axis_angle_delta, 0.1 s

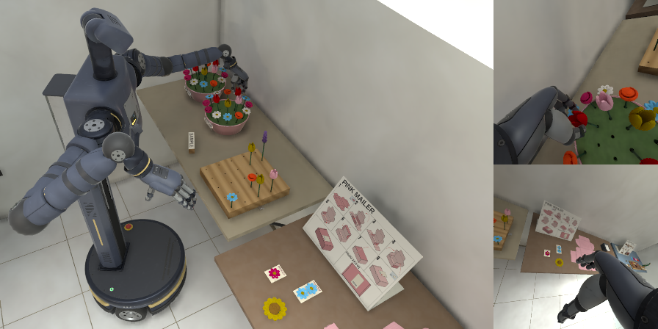R 329 -460 496, 0 0 -100, 100 0 0, 96, tips 15 -12 123, 21 106 124, 4 106 125, -13 107 122, -28 104 102. L 514 575 162, -11 -9 -99, -99 0 11, 16, tips 16 -25 124, 15 -66 125, 7 -45 63, -10 -43 56, -22 -42 51. Base. Camera 486 -1147 1321, 4 71 -70, 100 0 7

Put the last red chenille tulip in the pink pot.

right position: 0.0 0.0 0.0; thumb: 0.0 0.0 0.0
left position: -0.1 0.0 -0.1; gripper: 0.1; thumb: 0.1 -1.2 -0.3; index: 0.1 1.2 -0.3; middle: 0.0 0.0 0.0; ring: 0.0 0.1 -0.1; little: 0.0 0.0 0.0
base: 0.0 0.0 0.0
